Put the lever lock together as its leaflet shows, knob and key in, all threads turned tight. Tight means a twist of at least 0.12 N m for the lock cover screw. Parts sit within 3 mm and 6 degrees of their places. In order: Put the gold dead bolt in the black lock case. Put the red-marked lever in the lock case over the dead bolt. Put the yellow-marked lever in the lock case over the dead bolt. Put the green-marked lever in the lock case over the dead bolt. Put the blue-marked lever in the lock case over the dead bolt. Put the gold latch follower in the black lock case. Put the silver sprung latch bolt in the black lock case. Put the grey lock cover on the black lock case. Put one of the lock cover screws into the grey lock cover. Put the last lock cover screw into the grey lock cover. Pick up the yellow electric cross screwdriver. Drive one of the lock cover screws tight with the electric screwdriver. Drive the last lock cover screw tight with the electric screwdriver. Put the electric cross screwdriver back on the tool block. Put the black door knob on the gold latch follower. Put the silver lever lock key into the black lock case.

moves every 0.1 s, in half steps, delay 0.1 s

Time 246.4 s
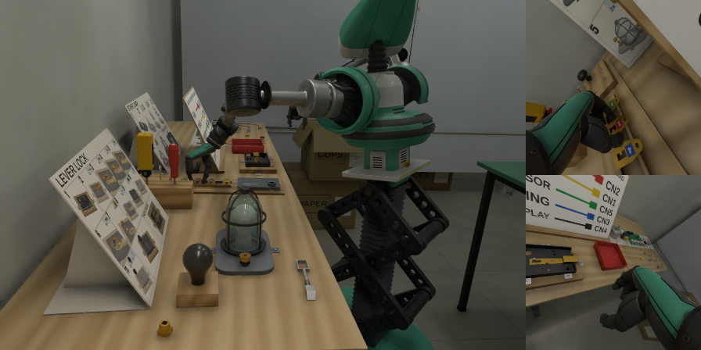C517 R540579679500600500424500565034t515513625i515580626m506544574r490540566l479539559e632496692 L446611589501598480600500504014t515475624i515435626m506456571r490460563l479461557e488530522

L516460519500524500500t501494499i501505499m500500497l500500498
L518472520498534499500m500500497r500499498l500499498
L518474520500538500500m500500499
L521474522500538500500
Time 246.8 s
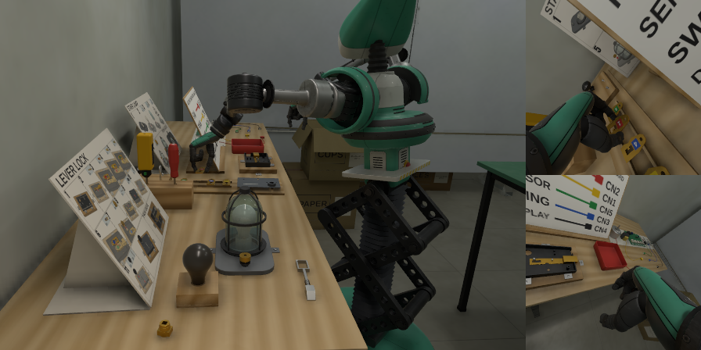C517 R540579679500600500424500565034t515513625i515580626m506544574r490540566l479539559e632496692 L449602593498598479599500488014t515474624i515435626m507456568r490460560l479460555e489529519

L523474523500538500500
L526474526501538498500e507490483
L526476526501538498500
L528476530500538500500
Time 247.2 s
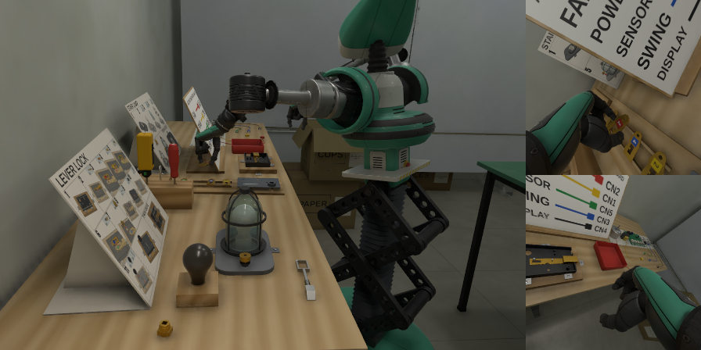C517 R540579679500600500424500565034t515513625i515580626m506544574r490540566l479539559e633496692 L454596599491598481590500457014t515474624i515435626m507456568r490459560l479459554e492527514

L528478533500538500500
L530484531501538498500
L528488530501538498500
L524494525500538500500
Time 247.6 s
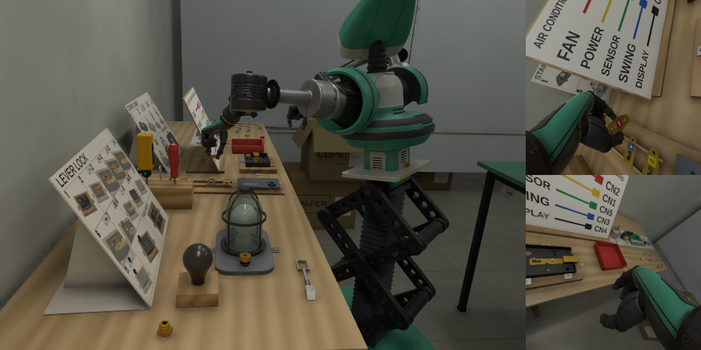C517 R540579679500600500424500565034t515513625i515580626m506544574r490540566l479539559e633496692 L460592605486598484575500434014t515474624i515435626m507456568r490459560l479459554e492527513

L520498520500538500500
L519500518501538498500
L519502521503538500500
L521504522503538500500e500496500
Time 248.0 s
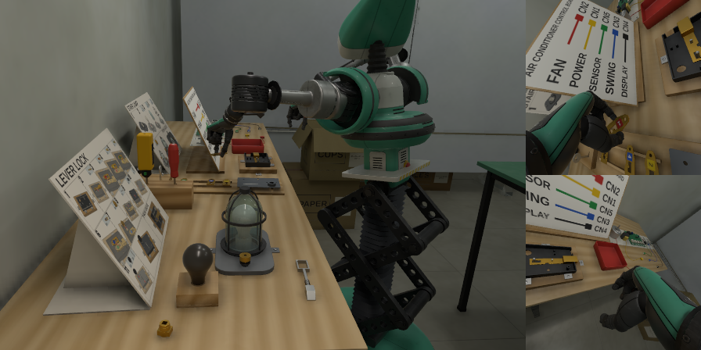C517 R540579679500600500424500565034t515513625i515580626m506544574r490540566l479539559e633496692 L464592610483598488556499417014t515474624i515435626m507456568r490459560l479459554e493528512

L524504525501538498500
L524504525500538500500
L524506525500538500500
L524506525501538498500
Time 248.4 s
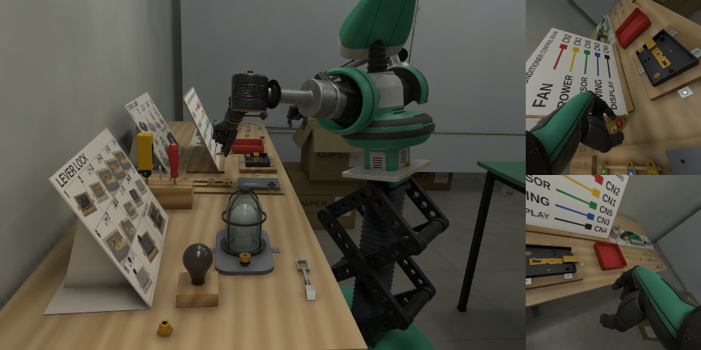C517 R540579679500600500424500565034t515513625i515580626m506544574r490540566l479539559e633496692 L468593615480598493531500405014t515474624i515435626m507456568r490459560l479459554e492527512

L523506526501538498500
L523506526500538500500
L524506525500538500500t501493498i500507498l500500501
L524506525501536498500t501492498
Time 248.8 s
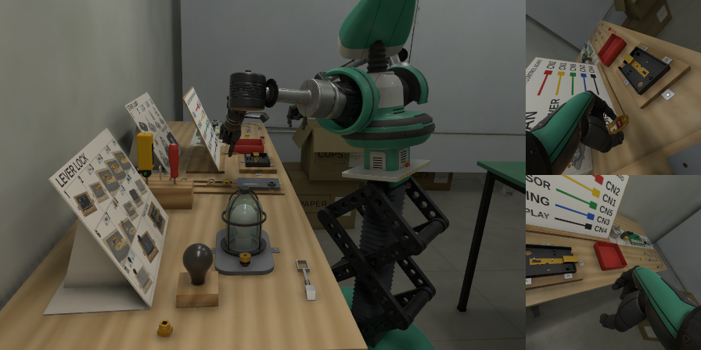C517 R540579679500600500424500565034t515513625i515580626m506544574r490540566l479539559e633496692 L473594621479598499503499400014t515474624i515435626m507456568r490459560l479459554e491527516

L524506525501538498500t501491498i501508498m500500499l500500499e491494526
L521506525502538501500i501509498m500499498r500499499
L523506526502538501500r500499498
L524506525500538500500m500500498l500500499
